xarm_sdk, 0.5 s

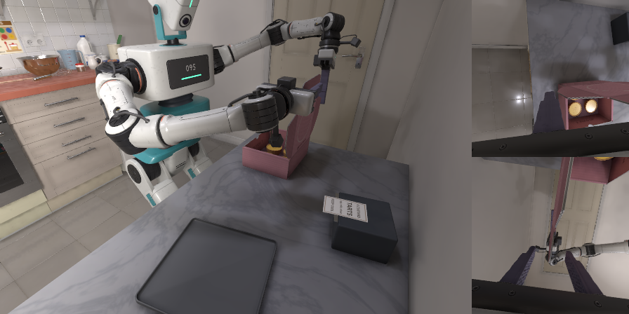R 579 5 1089, -6 100 0, -100 -6 2, 66. L 560 252 986, 11 -25 -96, 16 -95 27, 0. Base. Camera 811 -626 1242, -52 70 -50, 81 59 -1
right.set_servo_cartesian([579.3, 4.9, 1089.3, 101.1, 88.6, -165.4])
right.set_gripper_position(435)
left.set_servo_cartesian([559.7, 252.0, 985.9, 164.5, -3.4, 10.5])
left.set_gripper_position(0)
base.move(0.0, 0.0, 0.0)

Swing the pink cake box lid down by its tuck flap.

right.set_servo_cartesian([579.3, 5.1, 1089.3, 94.0, 88.4, -172.5])
right.set_gripper_position(0)
